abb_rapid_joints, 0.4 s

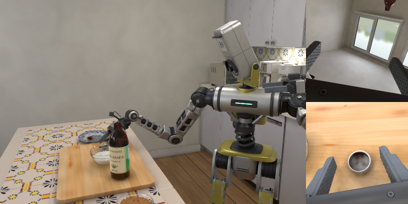R joints -10 30 58 106 -140 70 -10, 339 -651 56, 70 -42 -58, -51 -86 0, 70. L joints 49 35 12 141 -67 79 8, 259 106 379, 16 -98 -12, 99 16 3, 110. Torso joints 421. Camera 1367 199 568, -86 -46 -22, -47 88 -2
T_ROB_R: MoveAbsJ [-10.1,30.5,58.3,106.5,-140.3,70.0,-10.3], vmax, fine, tool0;
T_ROB_R: g_MoveTo 70.0;
T_ROB_L: MoveAbsJ [48.8,35.1,12.0,140.5,-66.6,78.8,8.5], vmax, fine, tool0;
T_ROB_L: g_MoveTo 110.0;
Set_torso [421.5];

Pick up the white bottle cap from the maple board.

T_ROB_R: MoveAbsJ [-9.3,29.6,56.7,103.4,-141.2,66.6,-11.2], vmax, fine, tool0;
